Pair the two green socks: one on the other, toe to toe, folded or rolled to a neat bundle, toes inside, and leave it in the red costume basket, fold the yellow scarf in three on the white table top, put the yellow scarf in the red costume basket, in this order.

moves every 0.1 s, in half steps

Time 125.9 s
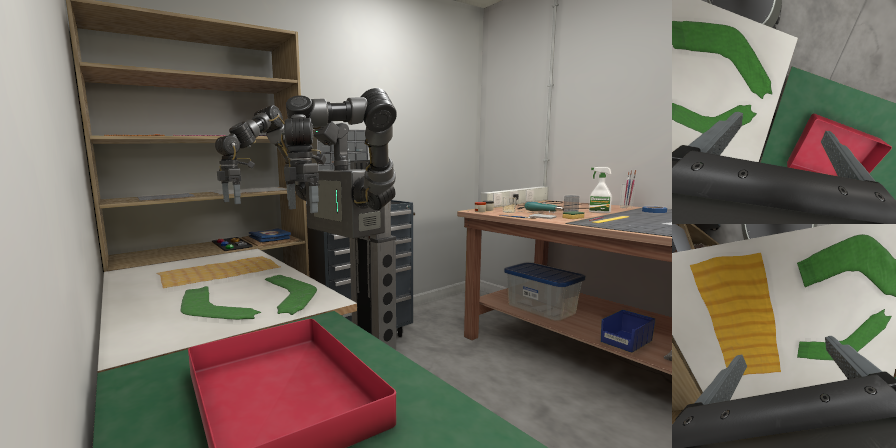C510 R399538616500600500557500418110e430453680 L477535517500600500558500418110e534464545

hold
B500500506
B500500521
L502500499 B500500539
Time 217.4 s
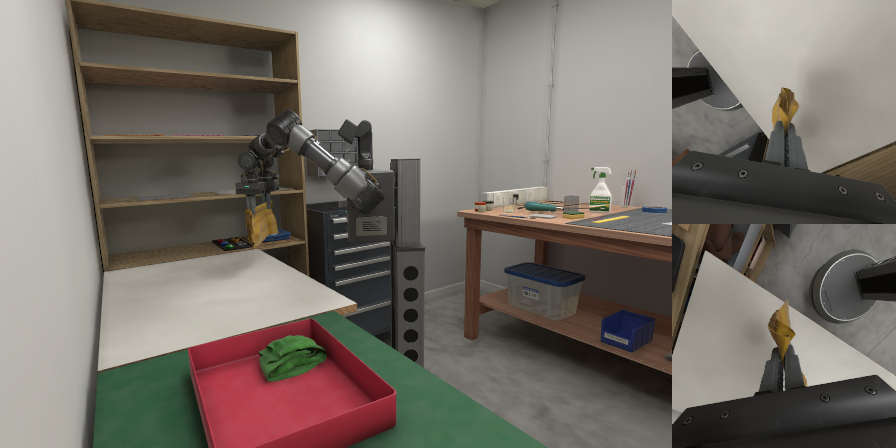C510 R421553683500600500597501475005e459472733 L412553644500600500403500525002e457471596

hold
hold
hold
hold
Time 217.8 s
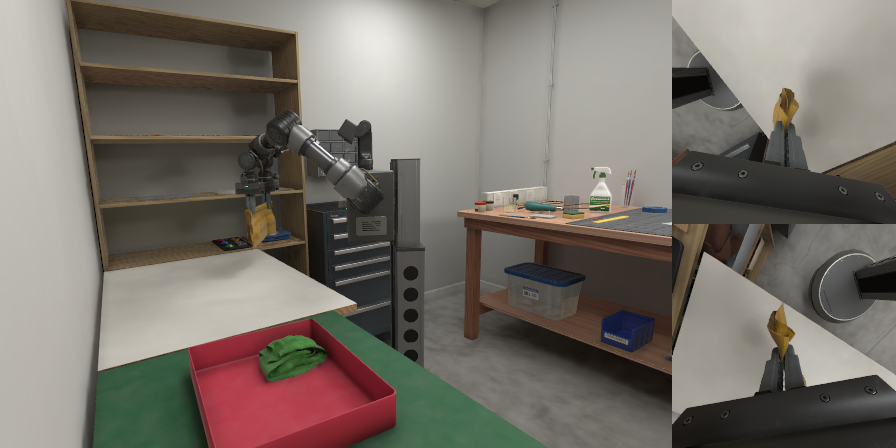C510 R421553683500600500597500474005e459472732 L412553644500600500403500525002e457471596

hold
hold
hold
hold
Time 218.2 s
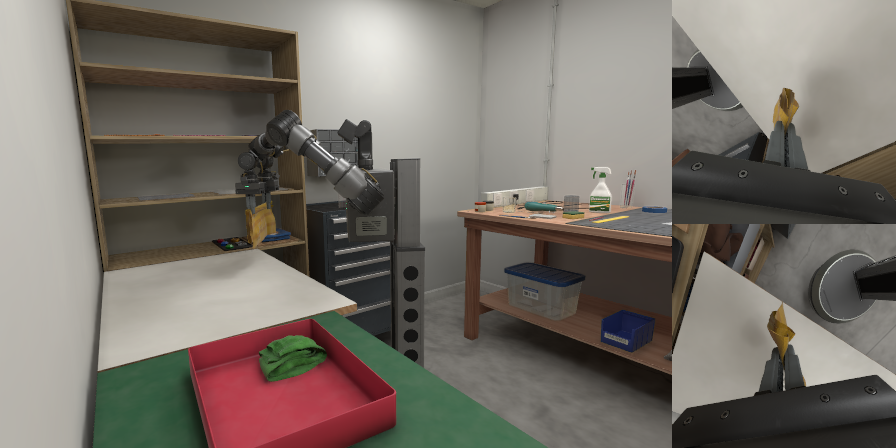C510 R421553683500600500597500474005e459472732 L412553644500600500403500525002e457471596

B500500503
B500500507
B500500512
L500498498500502500500 B500500517
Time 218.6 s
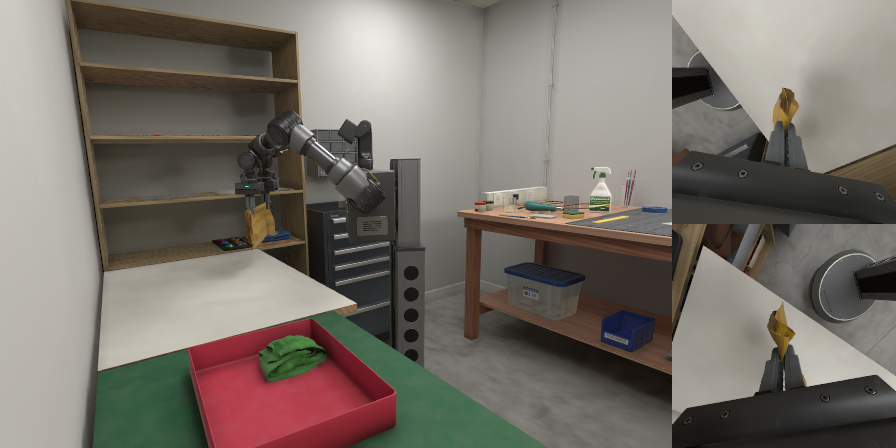C510 R420553680500600500597500477005e458472731 L412553641500600500403500523002e458471595

B500500522
R500500498 L500500498 B500500526
B500500530
B500500534
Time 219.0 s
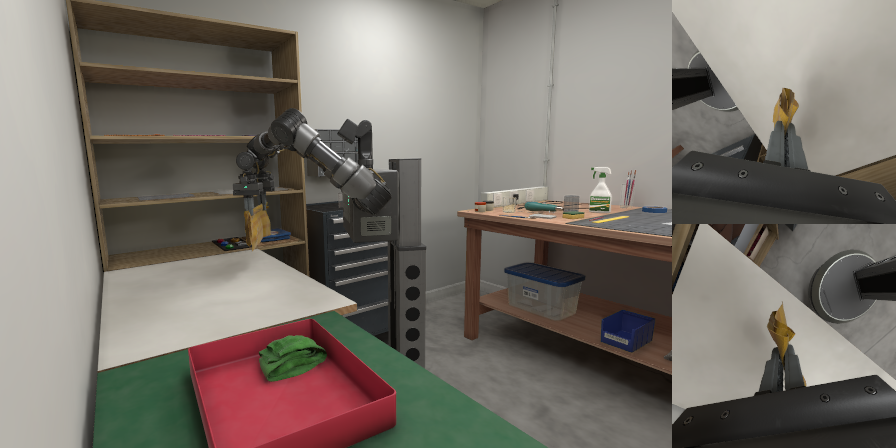C510 R418553669500600500599500485005e451472724 L413553629500600500401500515002e462470588

R500498498 B500500539
B500500543
B500500547
R500500498 B500500551
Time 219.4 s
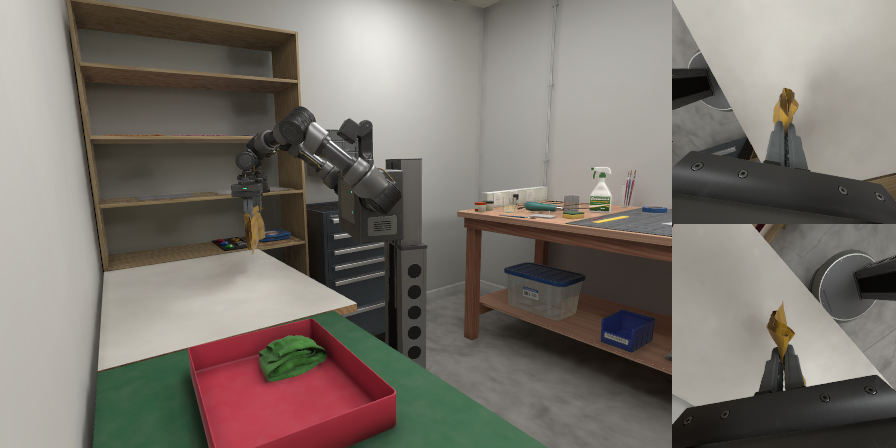C510 R416553652500600500600500499005e442472711 L416553611500600500400500502002e471471578

L500498498 B500500555
L500500498500498500500 B500500559
B500500562
L502500499 B500500565
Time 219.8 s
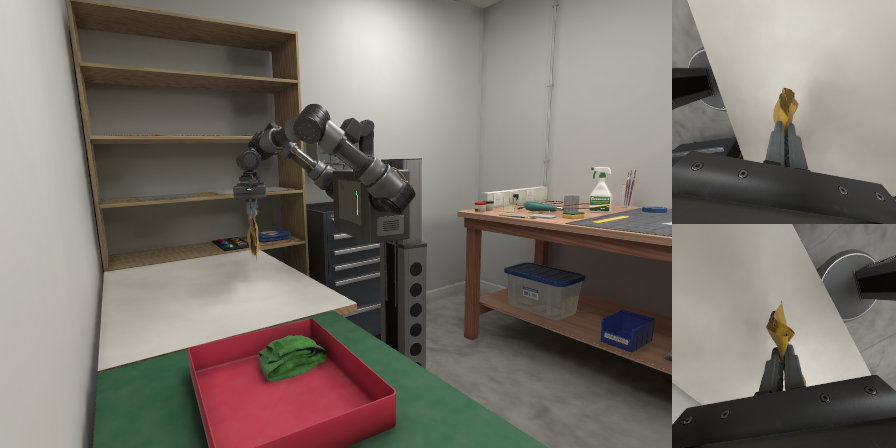C510 R417553628500600500599500517005e432472691 L425553588500600500402500483002e484471565

B500500568
B500500570
B500500573
B500500576
